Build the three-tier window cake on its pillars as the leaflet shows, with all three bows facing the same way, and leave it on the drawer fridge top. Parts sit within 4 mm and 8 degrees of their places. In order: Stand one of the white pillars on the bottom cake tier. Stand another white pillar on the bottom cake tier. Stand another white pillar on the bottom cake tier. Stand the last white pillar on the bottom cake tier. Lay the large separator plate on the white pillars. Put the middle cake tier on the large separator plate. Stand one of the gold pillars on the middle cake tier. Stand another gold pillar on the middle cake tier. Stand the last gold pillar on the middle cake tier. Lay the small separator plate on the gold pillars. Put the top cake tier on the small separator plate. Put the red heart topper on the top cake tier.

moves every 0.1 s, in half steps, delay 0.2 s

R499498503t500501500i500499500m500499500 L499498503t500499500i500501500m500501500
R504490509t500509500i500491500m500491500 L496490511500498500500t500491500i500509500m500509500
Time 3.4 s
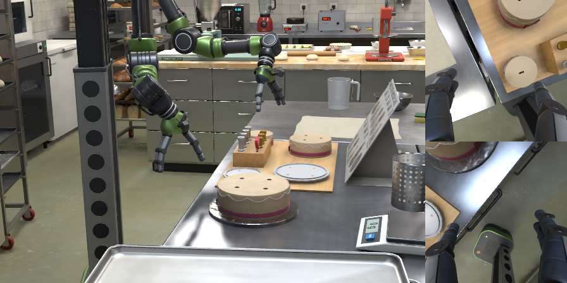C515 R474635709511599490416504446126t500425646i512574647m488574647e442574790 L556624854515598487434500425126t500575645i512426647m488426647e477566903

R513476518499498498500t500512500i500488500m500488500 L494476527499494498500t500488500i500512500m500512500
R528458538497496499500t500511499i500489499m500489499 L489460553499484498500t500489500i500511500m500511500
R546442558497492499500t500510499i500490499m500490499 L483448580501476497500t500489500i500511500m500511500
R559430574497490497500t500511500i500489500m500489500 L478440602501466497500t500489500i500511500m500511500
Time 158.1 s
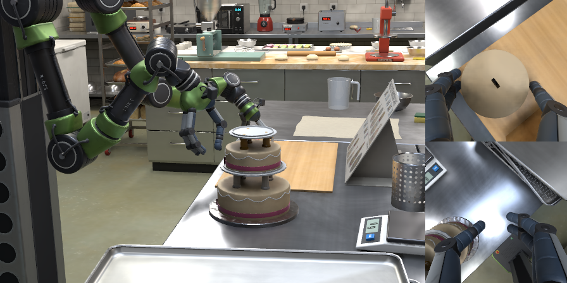C515 R495597613520594473420500440036t500473645i512526647m488526646e410605638 L544652837534591523557500418117t500567646i512433646m488433647e450595783

Lt500496500i500505500m500504500
Lt500496500
Lt500496500i500504500m500504500
Lt500496500i500504500m500504500
Lt500496500i500499500
Lt500495500i500499500m500504500
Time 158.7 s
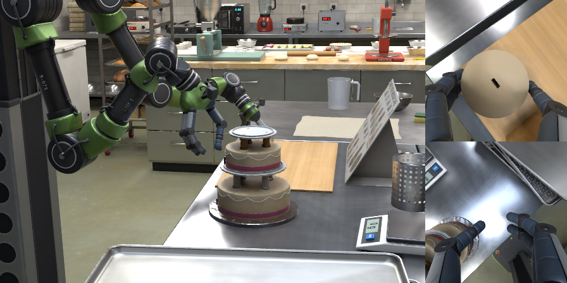C515 R495597613520594473420500440036t500473645i512526647m488526646e410605638 L544652838534591523557500418100t500559646i512442647m488441647e450595783

Lt500499500m500504500
Lt500501500
Lt500494500i500504500
Lt500487501i500509501m500507501
Lt500481500i500513501m500512501
Lt500483500
Lt500483500i500514501m500514501
Lm500515501
hold
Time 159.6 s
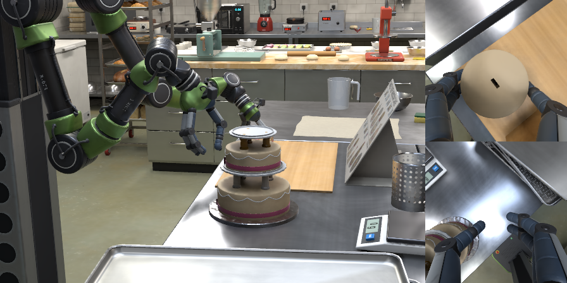C515 R495597613520594473420500440036t500473645i512526647m488526646e410605638 L544652837534591523557500418093t500553645i512443647m488444647e450595783

hold
L497478497
L497456493
L496426476
L494410452
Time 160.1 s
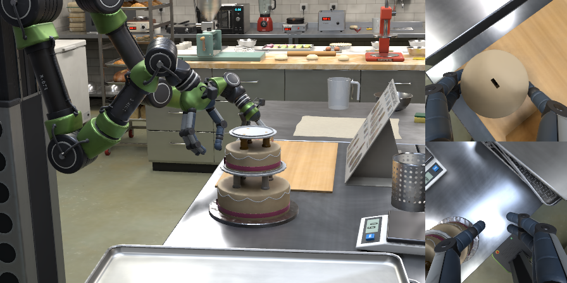C515 R495597613520594473420500440036t500473645i512526647m488526646e410605638 L544652837534591523557500418093t500553646i512443647m488444647e450595783

L490404428
L487410407
L486418395
L484426387
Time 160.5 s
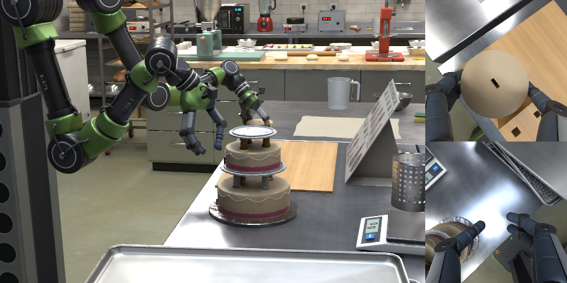C515 R495597613520594472420500440036t500473645i512526647m488526646e410605638 L543638831534591523557500418093t500553646i512443647m488444647e447597779

L485432384
L484436380
L485440378
L485442378
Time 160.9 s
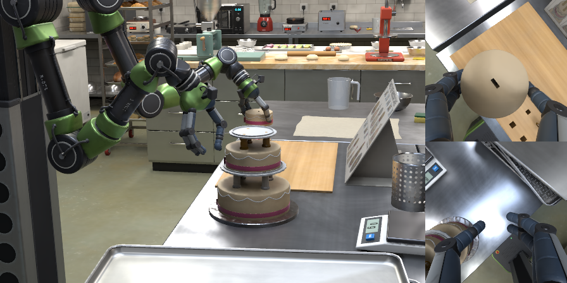C515 R495597613520594473420500440036t500473645i512526647m488526646e410605638 L541625812534591524557500418093t500553646i512443647m488444647e443601770

L485446378
L484448376
L483450374
L483452374
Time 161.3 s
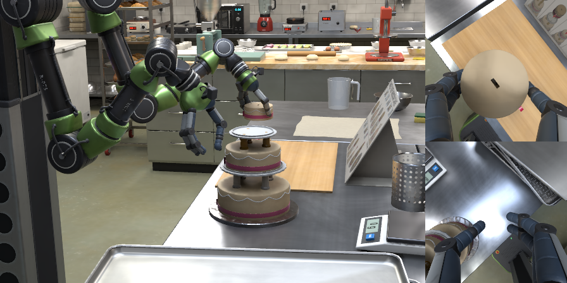C515 R495597613520594473420500440036t500473645i512526647m488526646e410605638 L539615791534591524557500418093t500553646i512443647m488444647e439603763

L483454374
L483456374
L483456374
L483458374
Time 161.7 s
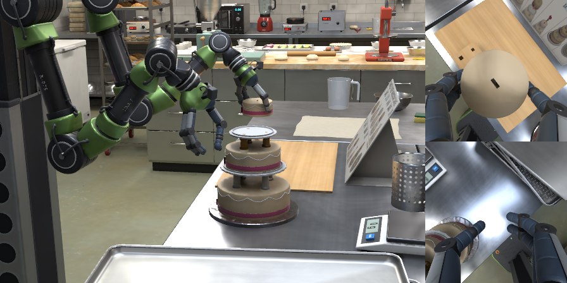C515 R495598613520594473420500440036t500473645i512526647m488526646e410605638 L536607769534591524557500418093t500553646i512443647m488444647e437604757

L483460374
L482460372
L482464372
L483464369
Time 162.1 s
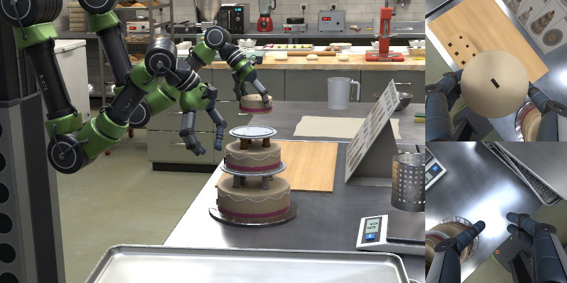C515 R495598613520594473420500440036t500473645i512526647m488526646e410605638 L534599747534591524557500418093t500553646i512443647m488444647e439604752

L484466371
L483468369
L481470370
L481472370
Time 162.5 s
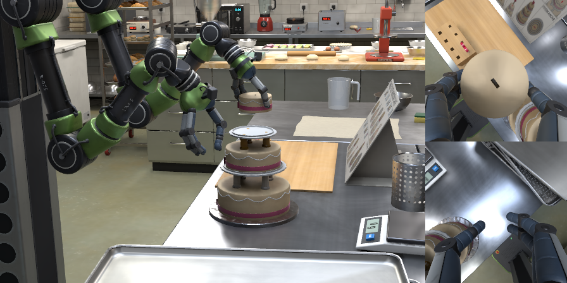C515 R495598613520594473420500440036t500473645i512526647m488526646e410605638 L531593724534591524557500418093t500553646i512443647m488444647e443602744

L481476370
L483478369
L483484369
L481490370
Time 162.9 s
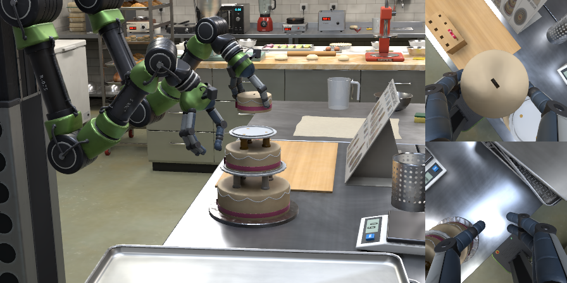C515 R495598613520594473420500440036t500473645i512526647m488526646e410605638 L528589701534591524557500418093t500553646i512443647m488444647e447599733

L482504377
L484518391
L489532426
L493536459
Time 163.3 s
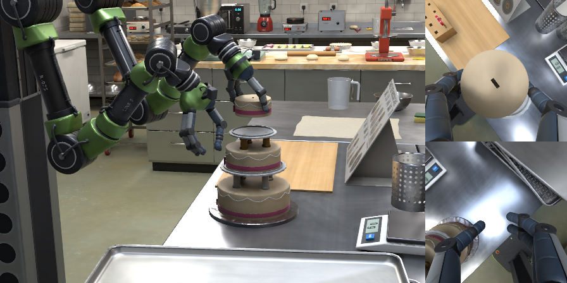C515 R495598613520594473420500440036t500473645i512526647m488526646e410605638 L526587678534591524557500418093t500553646i512443647m488444647e449595722

L497528488
hold
hold
L497498503
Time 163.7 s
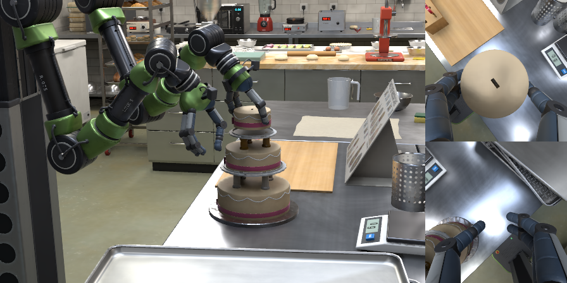C515 R495598612520594473420500440036t500473645i512526647m488526646e410605638 L524593668533591524557500418093t500553646i512443647m488444647e448594719

hold
hold
hold
hold
L498498505
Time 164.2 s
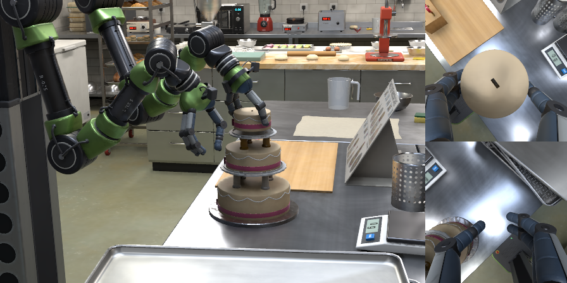C515 R495598613520594473420500440036t500473645i512526647m488526646e410605638 L524594668534591523557500418093t500553646i512443647m488444647e447595719

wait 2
L499498503
hold
L499498503
hold
L499500503
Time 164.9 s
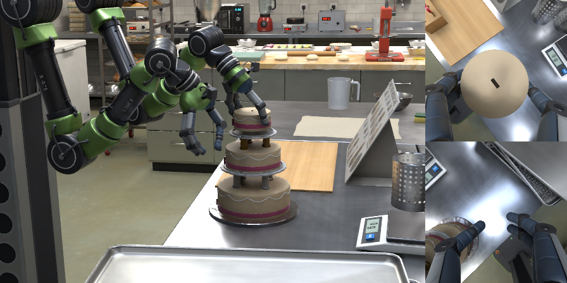C515 R495598613520594473420500440036t500473645i512526647m488526646e410605638 L525594669534591523557500418093t500553646i512443647m488444647e447595719

L500502504
L500506504
L499510503
L498512501
L498514501
L498512501
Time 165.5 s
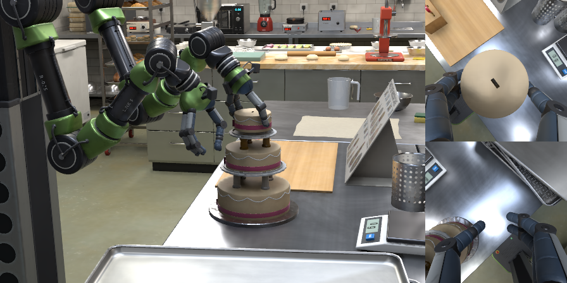C515 R495598613521594473420500440036t500473645i512526647m488526646e410605638 L525595669534591523557500418093t500553646i512443647m488444647e447595720

hold
hold
L497500503t500485500i500513501m500513501
Lt500493501i500506501m500506501
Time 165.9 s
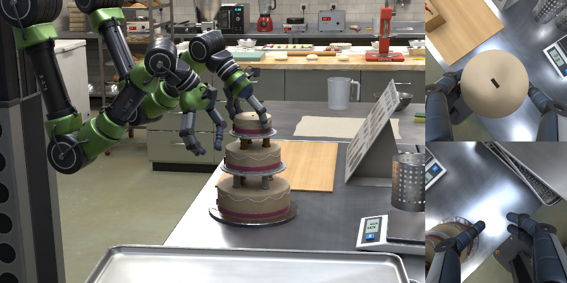C515 R495598613521594473420500440036t500473645i512526647m488526646e410605638 L525597669534591523557500418093t500553646i512443647m488444647e446596721

Lt500501500i500499500m500499500
Lt500502500i500498500m500498500
Lt500502500i500497500m500497500
Lt500503500i500496500m500496500
Lt500511500i500492500m500492500
Lt500510500i500495500m500495500
Lt500506500
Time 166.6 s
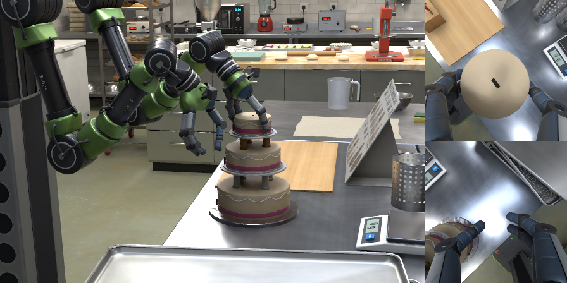C515 R495598613520594473420500440036t500473645i512526647m488526646e410605638 L525597669534591523557500418101t500558646i512439647m488440647e446596721

hold
Lm500499500
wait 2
L499478503
L500456504
L501428517498498501500
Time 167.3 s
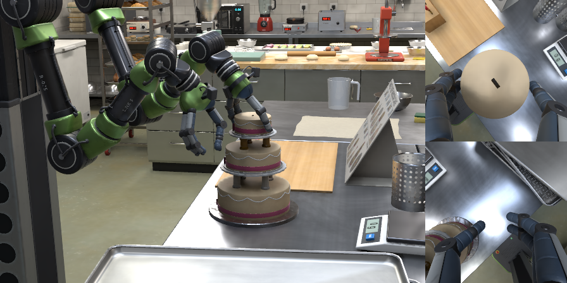C515 R495598613521594473420500440036t500473645i512526647m488526646e410605638 L525597669534591523557500418114t500566646i512435647m488435647e446596721

L502418539495494504500t500496500i500504500m500503500
L508438576492488506500t500488500i500511500m500511500
L511476609491484509500i500511500m500511500
L514510630490480511500t500489500i500511500m500511500
